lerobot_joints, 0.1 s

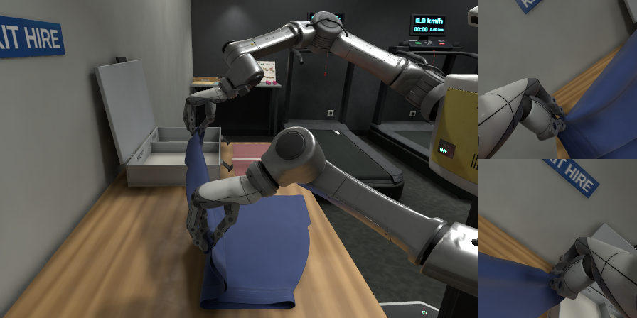R joints 114 48 -120 69 -94 34 -122, 837 -175 239, 26 -1 -97, 97 -2 26, 0, tips 16 37 133, 25 50 134, 6 51 135, -11 51 131. L joints 55 47 -46 98 30 -69 55, 796 229 142, 26 -1 -96, -96 2 -26, 0, tips 16 -35 134, 25 -51 135, 3 -51 136, -11 -50 131. Torso joints 637. Base. Camera 777 729 479, -8 -94 -34, -100 8 2
{"right_j1.pos": 114.1, "right_j2.pos": 47.7, "right_j3.pos": -119.6, "right_j4.pos": 69.0, "right_j5.pos": -94.0, "right_j6.pos": 34.0, "right_j7.pos": -121.5, "right_grip.pos": 0, "right_thumb_x.pos": 16.4, "right_thumb_y.pos": 37.2, "right_thumb_z.pos": 133.2, "right_index_x.pos": 24.9, "right_index_y.pos": 50.5, "right_index_z.pos": 134.5, "right_middle_x.pos": 5.6, "right_middle_y.pos": 50.6, "right_middle_z.pos": 135.2, "right_ring_x.pos": -11.1, "right_ring_y.pos": 51.4, "right_ring_z.pos": 131.5, "left_j1.pos": 54.8, "left_j2.pos": 47.4, "left_j3.pos": -46.0, "left_j4.pos": 98.2, "left_j5.pos": 30.3, "left_j6.pos": -68.9, "left_j7.pos": 55.3, "left_grip.pos": 0, "left_thumb_x.pos": 15.9, "left_thumb_y.pos": -34.7, "left_thumb_z.pos": 134.0, "left_index_x.pos": 25.3, "left_index_y.pos": -50.7, "left_index_z.pos": 134.6, "left_middle_x.pos": 3.0, "left_middle_y.pos": -50.7, "left_middle_z.pos": 135.6, "left_ring_x.pos": -11.2, "left_ring_y.pos": -50.5, "left_ring_z.pos": 131.3, "t1.pos": 637.3, "forward.pos": 0.0, "left.pos": 0.0, "turn_left.pos": 0.0}

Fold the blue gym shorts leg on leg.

{"right_j1.pos": 115.9, "right_j2.pos": 48.4, "right_j3.pos": -121.0, "right_j4.pos": 72.9, "right_j5.pos": -97.8, "right_j6.pos": 33.9, "right_j7.pos": -116.3, "right_grip.pos": 0, "right_thumb_x.pos": 19.2, "right_thumb_y.pos": 67.2, "right_thumb_z.pos": 119.4, "right_index_x.pos": 19.6, "right_index_y.pos": 33.9, "right_index_z.pos": 126.2, "right_middle_x.pos": 5.8, "right_middle_y.pos": 40.8, "right_middle_z.pos": 129.2, "right_ring_x.pos": -11.1, "right_ring_y.pos": 50.8, "right_ring_z.pos": 131.7, "left_j1.pos": 53.9, "left_j2.pos": 48.0, "left_j3.pos": -45.8, "left_j4.pos": 100.0, "left_j5.pos": 29.4, "left_j6.pos": -69.4, "left_j7.pos": 56.0, "left_grip.pos": 0, "left_thumb_x.pos": 19.9, "left_thumb_y.pos": -68.5, "left_thumb_z.pos": 119.8, "left_index_x.pos": 19.3, "left_index_y.pos": -33.5, "left_index_z.pos": 125.8, "left_middle_x.pos": 5.3, "left_middle_y.pos": -41.5, "left_middle_z.pos": 130.0, "left_ring_x.pos": -11.1, "left_ring_y.pos": -52.0, "left_ring_z.pos": 131.6, "t1.pos": 637.3, "forward.pos": 0.0, "left.pos": 0.1, "turn_left.pos": 0.0}
